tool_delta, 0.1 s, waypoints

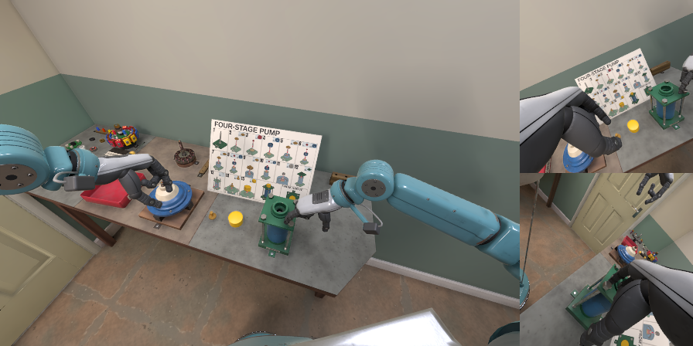R 129 494 280, 0 100 1, -98 0 21, 62, tips 15 -5 125, 16 102 124, 7 43 74. L -214 343 268, 33 94 -8, -23 0 -97, 15, tips 15 -26 125, 15 -68 126, 7 -44 74. Base. Camera 684, 0 72 70, 100 0 0

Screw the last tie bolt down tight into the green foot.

R495489499500500500498t500500500i499495502m500500500 L500500501500500501501t500500500i500500500m500500500 B500500500
